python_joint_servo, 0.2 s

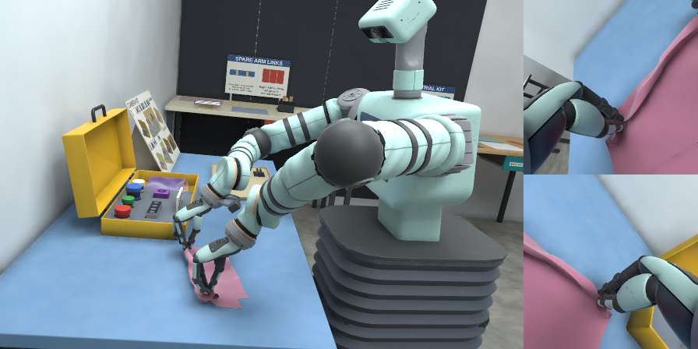R joints 69 25 -69 93 57 -96 106, 530 11 26, 0 -1 -100, 100 7 0, 0, tips 14 33 105, 20 41 105, 3 38 105. L joints 90 61 -108 120 53 -74 131, 480 194 23, -1 0 -100, -99 -12 1, 0, tips 13 -34 105, 19 -43 106, 3 -40 105. Torso joints 226. Base. Camera 521 972 488, -15 -95 -28, -99 13 11
right.servo_j([1.206, 0.443, -1.198, 1.615, 1.001, -1.673, 1.850])
right.gripper.move(0.000)
right.move_thumb(0.014, 0.033, 0.105)
right.move_index(0.020, 0.041, 0.105)
right.move_middle(0.003, 0.038, 0.105)
left.servo_j([1.566, 1.072, -1.882, 2.098, 0.930, -1.285, 2.280])
left.gripper.move(0.000)
left.move_thumb(0.013, -0.034, 0.105)
left.move_index(0.019, -0.043, 0.106)
left.move_middle(0.003, -0.040, 0.105)
torso.move(0.226)
base.move(0.000, 0.000, 0.000)

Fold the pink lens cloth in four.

right.move_thumb(0.014, 0.051, 0.098)
right.move_index(0.017, 0.032, 0.101)
right.move_middle(0.004, 0.033, 0.102)
left.servo_j([1.564, 1.075, -1.881, 2.107, 0.927, -1.293, 2.292])
left.move_thumb(0.014, -0.049, 0.100)
left.move_index(0.017, -0.033, 0.102)
left.move_middle(0.003, -0.037, 0.103)
